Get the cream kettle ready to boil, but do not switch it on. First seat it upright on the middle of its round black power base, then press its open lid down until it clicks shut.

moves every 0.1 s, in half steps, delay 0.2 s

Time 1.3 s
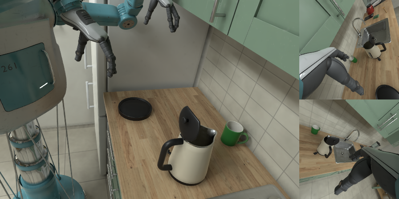C535 R470565379500600500588500453096t515488623i521606624m504606625e414530327 L514556458500600500412500547096t515512623i521394624m504394625e477566510

hold
Lt507496501i500497499m500499500
Lt537474501i501491496m500491499
Lt557443487i503475486m500478495
Lt549418466i505470479m500461483
Lt510413453i504473478m500465479
Lt486439464i503484485
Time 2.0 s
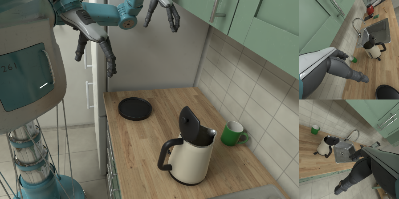C535 R470565379500600500588500453096t515488623i521606624m504606625e414530327 L514556458500600500412500547089t553488623i522385620m504383624e477566510

Lt480469481i501495495m500492492
Lt488490496i500501500m500498498
Lt496498499i499519511m501511509
Lt501502502i497541511m501536517
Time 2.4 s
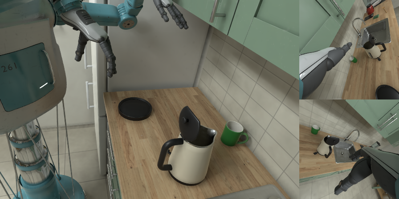C535 R470565379500600500588500453096t515488623i521606624m504606625e414530327 L514556458500600500412500547032t564401577i526359600m504348604e477566510

Lt503504503i497550501m501554510
Lt505505503i498538493m500551497
Lm500531492
L500500500i500506497
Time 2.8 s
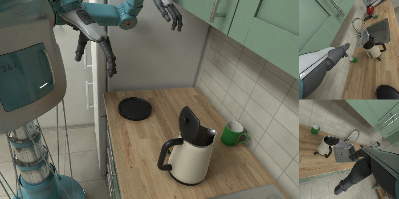C535 R470565379500600500588500453096t515488623i521606624m504606625e414530327 L514556458500600500412500547000t561401578i523401613m505385620e477566510

hold
Lm500501499
L504502486502504498500e502494498
L511508462508510494500e506486492
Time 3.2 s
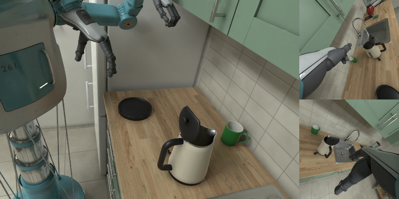C535 R470565379500600500588500453096t515488623i521606624m504606625e414530327 L514556458500600500412500547000t565404579i523420605m505415612e477566510

L518514439512518490500e510478486
L522518423514522486500e515476476
L525524413514526484500e517478469
L523528407515530482500e521488453
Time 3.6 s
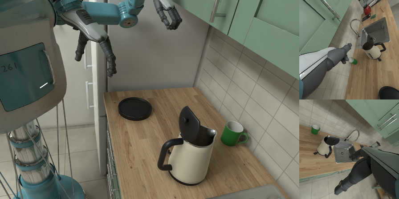C535 R470565379500600500588500453096t515488623i521606624m504606625e414530327 L517558451504600505415501553000t565404579i523420605m505416611e479563508

L517532404515532482500e524506443
L511536404514534484500e522514439
L503540408512534484500e516516448
L495544412510536484500
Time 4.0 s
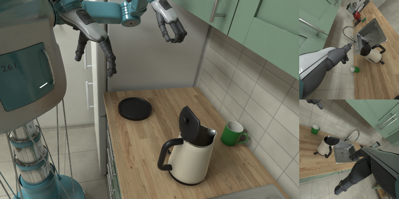C535 R470565379500600500588500453096t515488623i521606624m504606625e414530327 L522563433517597514428503570000t565404579i523420605m505416611e483560499

L485550417508536484500
L478552421504536486500
L472556425502538486500e501540470
L466558429502538484500e497546476
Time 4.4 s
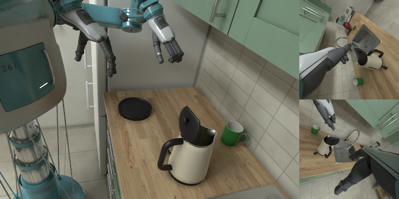C535 R470565379500600500588500453096t515488623i521606624m504606625e414530327 L521572414532593516449502586000t565404579i523420605m505416611e486564488

L462562433500536484500
L460564437498536484500
L458568443496536484500
L460568447497536482500
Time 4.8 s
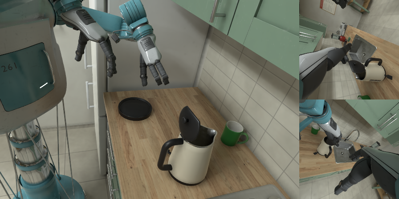C535 R470565379500600500588500453096t515488623i521606624m504606625e414529327 L515584398545589508474505596000t565404579i523420605m505416611e486573483

L462572451495534482500
L461574455495534480500
L467572457495532476500
L475572461495530474500
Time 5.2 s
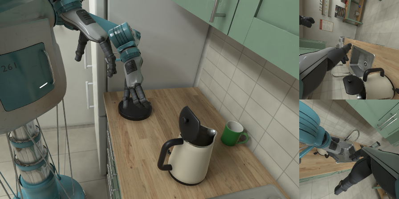C535 R470565379500600500588500453096t515488623i521606624m504606625e414530327 L507599386557582493500509600000t565404579i523420605m505416611e483583482

L485572466495526472500
L493570470497524470500
L503566474497522468500
L515564478499520466500
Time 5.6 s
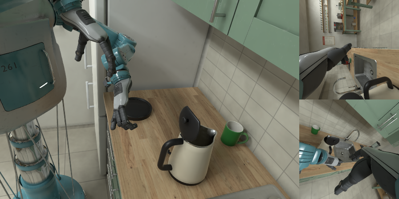C535 R470565379500600500588500453096t515488623i521606624m504606625e414530327 L502614377568570477523510597000t565404579i523420605m505416611e479592482

L527560483501516464500
L534556485501514462500
L538552487503512464500
L540546489505508466500
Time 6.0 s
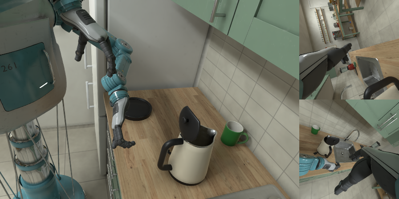C535 R470565379500600500588500453096t515488623i521606624m504606625e414530327 L505626372579551466538502592000t565404579i523420605m505416611e475599481

L540538493505506470500
L536530495505504474500
L524518497502502484500
L510508498
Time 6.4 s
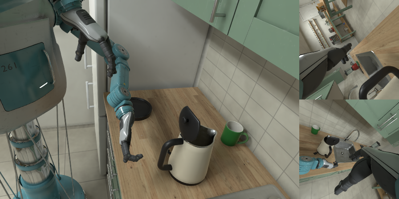C535 R470565379500600500588500453096t515488623i521606624m504606625e414530327 L514635369586532461544489589000t565404579i523420605m505416611e471604478

L502502500500500498500
hold
hold
L522506503
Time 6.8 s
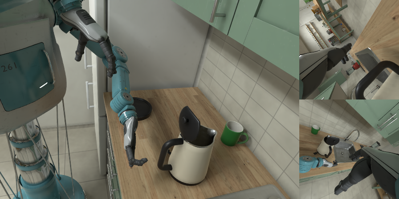C535 R470565379500600500588500453096t515488623i521606624m504606625e414530327 L517638369588526461544485589000t565404579i523420605m505416611e470606477

L542512505
L556516508
L560516512
L561512518
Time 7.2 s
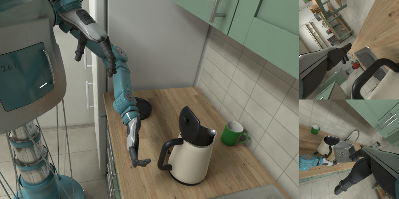C535 R470565379500600500588500453096t515488623i521606624m504606625e414530327 L521639369588526461544485589000t565404579i523420605m505416611e471605476

L559504524
L549500532
L537500535502500502500
L527500533
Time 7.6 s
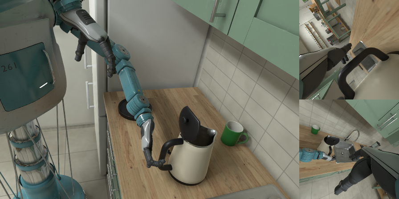C535 R470565379500600500588500453096t515488623i521606624m504606625e414530327 L534641373588526461544485589000t565404579i523420605m505416611e474601474

L519500527
hold
Lt500501501
L504502502
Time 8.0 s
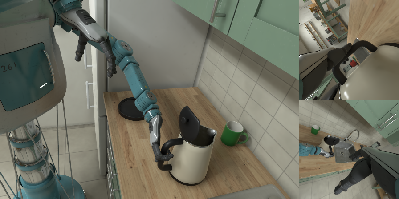C535 R470565379500600500588500453096t515488623i521606624m504606625e414530327 L540641379588527461544485588000t564404579i523420605m505416611e476598477

Lt500501502
L502500502
L502500500m500515492
L502500498t501501501
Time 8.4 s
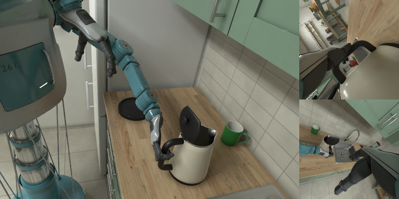C535 R470565379500600500588500453096t515488623i521606624m504606625e414530327 L540641380588527461544485589000t564403579i523420605m505416611e476598478

Lm500514492
L500502496m500511490
L500502496m500510490
L500500494m500508489
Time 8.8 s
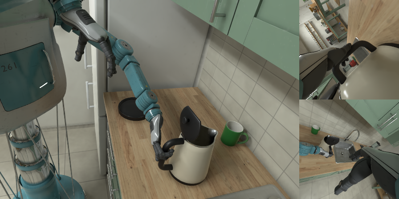C535 R470565379500600500588500453096t515488623i521606624m504606625e414530327 L541641380588527461544485589000t564404579i523420605m505431603e476597477

Li500506495m500501499
L500500496i500507495m500502498
L500500496i500507495m500502497
L500500496i500507496m500503496
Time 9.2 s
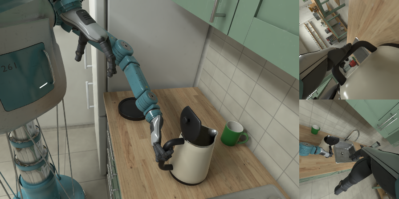C535 R470565379500600500588500453096t515488623i521606624m504606625e414530327 L541642379588527461544485589000t565404579i523421604m505441592e476597477

L500498496i500508496m500503495
Li500508495m500503495
L498498498i500507495m500503495
L498498496i499504497
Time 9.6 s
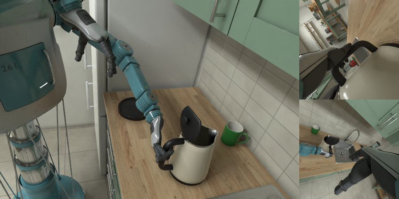C535 R470565379500600500588500453096t515488623i521606624m504606625e414530327 L541642378588527461544485589000t565404579i523430599m505444589e476598476

L498498496i499503497m500502497
L498498496i500503497m500502497
L498498496m500502497
L498498496i500503497m500502497
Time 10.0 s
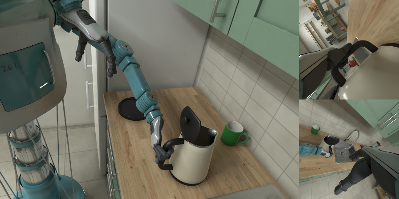C535 R470565379500600500588500453096t515488623i521606624m504606625e414530327 L541642377588527461544485589000t565404578i522436595m505447586e476597475

L498498496i500503497m500502497
Lm500502497
L498496500i500503497m500501497
L500494500500500498500i500504495m500501496
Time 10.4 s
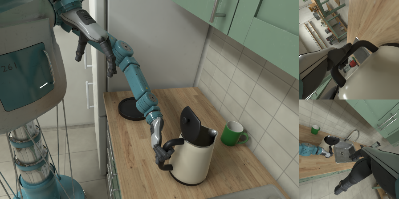C535 R470565379500600500588500453096t515488623i521606624m504606625e414530327 L541642377588527461544485588000t565404578i522438594m505449584e476597474

L500490500502500498500i500504496
L500486500504500496500i500504496
L500482500504500496500i500504495m500501496
L500478498504500496500
